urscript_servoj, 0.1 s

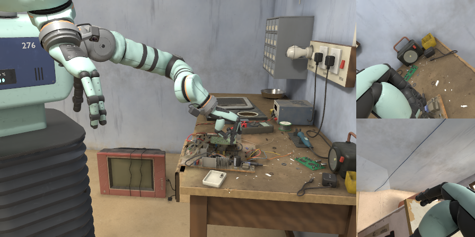R joints 122 36 -93 101 -129 87 -111, 505 32 288, 0 0 -100, 100 0 0, 81, tips 13 -10 103, 18 89 104, 3 90 105. L joints 2 73 -8 122 52 -100 123, 425 481 99, 15 10 -98, -58 -80 -17, 0, tips 18 -37 67, 15 -38 104, 5 -37 63. Torso joints 225. Camera 972 -134 422, -76 58 -30, 61 79 -1
servoj([2.1269, 0.6365, -1.6240, 1.7600, -2.2525, 1.5159, -1.9318]) # right
rq_move(0) # right
set_thumb([0.013, -0.010, 0.103]) # right
set_index([0.018, 0.089, 0.104]) # right
set_middle([0.003, 0.090, 0.105]) # right
servoj([0.0395, 1.2734, -0.1422, 2.1256, 0.8990, -1.7436, 2.1525]) # left
rq_move(255) # left
set_thumb([0.018, -0.037, 0.067]) # left
set_index([0.015, -0.038, 0.104]) # left
set_middle([0.005, -0.037, 0.063]) # left
set_torso([0.225])

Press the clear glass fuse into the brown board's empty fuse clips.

servoj([2.1287, 0.6374, -1.6233, 1.7610, -2.2517, 1.5170, -1.9322]) # right
servoj([0.1570, 1.3327, -0.1117, 2.0998, 1.2327, -1.8851, 2.1262]) # left
set_thumb([0.018, -0.038, 0.068]) # left
set_index([0.014, -0.039, 0.105]) # left
set_middle([0.005, -0.036, 0.062]) # left
